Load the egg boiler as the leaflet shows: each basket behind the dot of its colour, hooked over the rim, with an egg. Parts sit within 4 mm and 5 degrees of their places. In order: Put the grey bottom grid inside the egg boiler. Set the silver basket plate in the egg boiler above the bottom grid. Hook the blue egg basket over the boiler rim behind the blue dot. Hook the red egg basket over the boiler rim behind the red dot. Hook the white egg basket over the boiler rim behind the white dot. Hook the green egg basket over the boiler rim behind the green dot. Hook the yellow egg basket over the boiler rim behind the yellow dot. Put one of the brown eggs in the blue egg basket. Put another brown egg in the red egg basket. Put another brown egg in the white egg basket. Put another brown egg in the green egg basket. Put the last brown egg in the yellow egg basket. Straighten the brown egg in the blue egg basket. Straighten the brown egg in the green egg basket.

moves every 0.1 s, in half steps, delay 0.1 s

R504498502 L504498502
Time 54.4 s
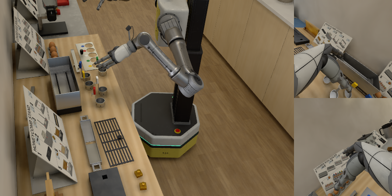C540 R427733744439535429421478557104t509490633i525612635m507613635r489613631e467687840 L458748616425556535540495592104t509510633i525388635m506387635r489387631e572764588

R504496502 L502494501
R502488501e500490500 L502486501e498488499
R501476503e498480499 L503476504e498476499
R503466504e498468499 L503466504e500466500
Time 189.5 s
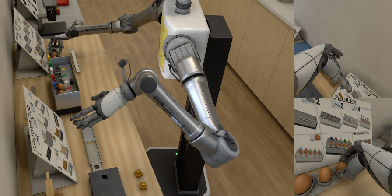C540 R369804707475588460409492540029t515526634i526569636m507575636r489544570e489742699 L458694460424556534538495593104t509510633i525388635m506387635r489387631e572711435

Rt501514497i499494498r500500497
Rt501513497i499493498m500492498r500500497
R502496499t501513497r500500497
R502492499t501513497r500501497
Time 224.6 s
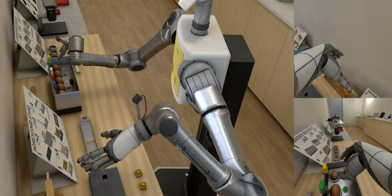C540 R402762644438578507507496600042t514522634i526579635m507580635r489543571e512763634 L471694418425556534538495592104t509510633i525388635m506387635r489387631e585711392

R608446467499468525500e619532537
R585458474498476519500e590520525
R558472483498488510500e553510512
R530486489497494504500
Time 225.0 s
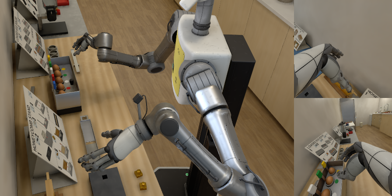C540 R422750637426567494488496599041t514522634i526579635m507580635r489543571e530767639 L471694417425556534538495592104t509510633i525388635m506387635r489387631e585711392

R513494496498498501500
hold
hold
R497504486499498498500i500501500
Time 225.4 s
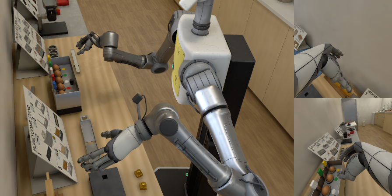C540 R423750636426567493487497599041t514522634i526579635m507580635r489543571e531768639 L471694417425556534538495592104t509510633i525388635m506387635r489387631e585711392

R489512465500494496500t500503500i500498500m500497500
R478520437505482487500t500504499i499499500m500498499e470498488
R469526415507468479500t500501500i500500501m500499500e455490495
R464532395512454470500e442484495
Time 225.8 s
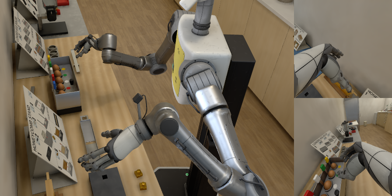C540 R419754624433573486475495597037t514525634i526579635m507578635r489543571e526767637 L471694417425556534538495592104t509510633i525388635m506387635r489387631e585711392

R458536383514446464500t500504500i500498500m500498500r500500499e430478490
R456540379520444463500t500500501m500499500r500500501e421472485
R456546383522444467500t500502500i500497500m500499500r500500501e423470484
R462562409522450472500t500499500i500499500
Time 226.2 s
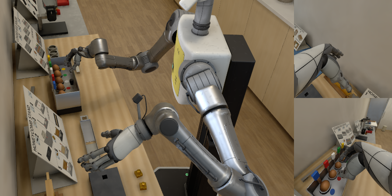C540 R411763599461589478440494580035t514525634i526577635m507577635r489543572e511762634 L471694417425556534538495592104t509510633i525388635m506387635r489387631e585711392

R468574440516460479500
R480568472510476488500t500499500i500501500
R491548491
R498528501
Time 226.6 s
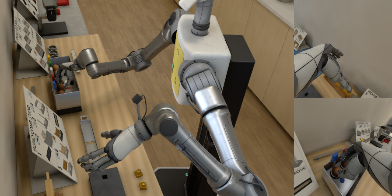C540 R407776590474595480426494567035t514525634i526577635m507577635r489543572e507761632 L471694417425556534538495592104t509510633i525388635m506387635r489387631e585711392

hold
R501502502
hold
hold
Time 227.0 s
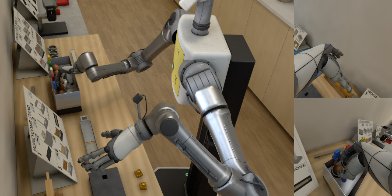C540 R406779590474594479426494567036t514525634i526577635m507577635r489543572e508761632 L471694417425556534538495592104t509510633i525388635m506387635r489387631e585711392

hold
R499510503
R496520500
R495528498e499500498
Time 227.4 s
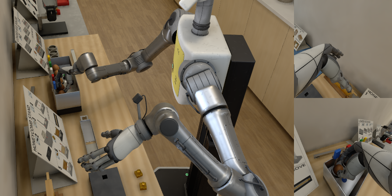C540 R406781590474594479426494567036t514525634i526577635m507577635r489543572e508762632 L471694417425556534538495592104t509510633i525388635m506387635r489387631e585711392

R496528500
R496526502
R501520502
R503510501
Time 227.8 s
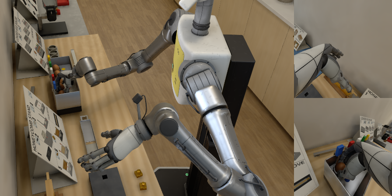C540 R405787590474594479426494567036t514525634i526577635m507577635r489543572e509762631 L471694417425556534538495592104t509510633i525388635m506387635r489387631e585711392

R503504501
hold
hold
R502500504
hold
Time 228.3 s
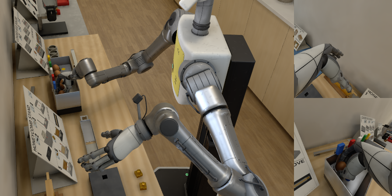C540 R405787590474594479426494567036t514525634i526577635m507577635r489543572e509762631 L471694417425556534538495592104t509510633i525388635m506387635r489387631e585711392

Rt500501500i500498500m500499500
Rt501505500i500495500m500496500
Ri500495500m500496500
Rt500499500i500495500m500501500
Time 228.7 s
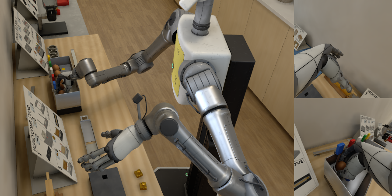C540 R405787590474594479426494567031t515527634i526573636m507575635r489543572e509762631 L471694417425556534538495592104t509510633i525388635m506387635r489387631e585711392

Ri500495500m500501500
Rt500503500i500499500m500498500
Rt501510498i499499499m500496499r500500498
Rt501511498i499499499m500496499r500500497
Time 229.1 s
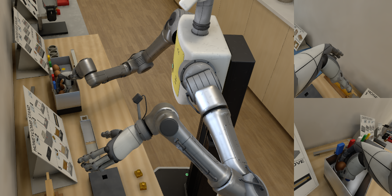C540 R405787590474594479426494567031t514526634i526571636m507575635r489543572e509762631 L471694417425556534538495592104t509510633i525388635m506387635r489387631e585711392

Rt501508498i499497499r500500497
Rt501508499i500496499m499495499r500500497
Rt501509498i500495499r500500497
Rt501509498m500495498r500500497
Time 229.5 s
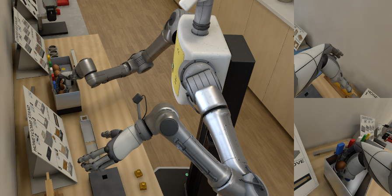C540 R405787590474594479426494567029t515527634i526571635m506575636r489544566e509762631 L471694417425556534538495592104t509510633i525388635m506387635r489387631e585711392

R502496504t501510498r500501497
R504494503501500506500t501510498i499496499r500501497
R503492501502500513500t501510498r500501497
R504496500501500515500t501510498r500501497
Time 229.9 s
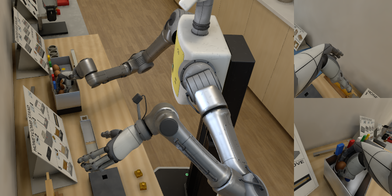C540 R405786590469593480426490566029t515527634i526571635m507575635r489545562e510763632 L471694417425556534538495592104t509510633i525388635m506387635r489387631e585711392

R504496500501500515500t501511498i499495499m499495499
R504500500501500511500t501511498r500501498
R503502501t501511498r500501499
Rt500511497m500494498
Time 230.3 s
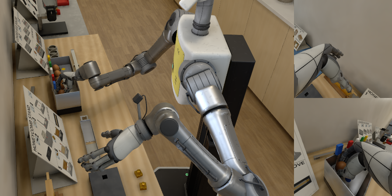C540 R405786590464591480427485567029t515528634i526571635m506575635r489546560e513764632 L471694417425556534538495592104t509510633i525388635m506387635r489387631e585711392

Rt500511497
Rt500512497
Rt500512497
Rt500509498i499496499m500495499
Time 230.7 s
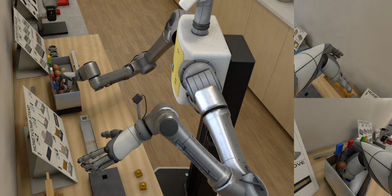C540 R405786590464591480427485567029t515528634i526571635m507575635r489546560e513764632 L471694417425556534538495592104t509510633i525388635m506387635r489387631e585711392

R502500504t500503500i500499500m500498500
Rt500499500i500501500m500501500
hold
Rt500499500i500501500m500501500
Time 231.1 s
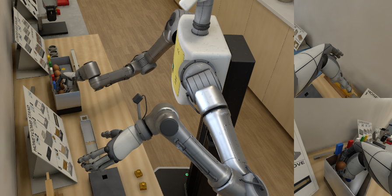C540 R405787590464591480427485566031t515527634i525572636m507576636r489546560e513764632 L471694417425556534538495592104t509510633i525388635m506387635r489387631e585711392

Rt500499500i500501500m500501500
Rt500497500i500503500m500503500
Rm500502500
R503498501t499497500m500500499
R505488502m500499500
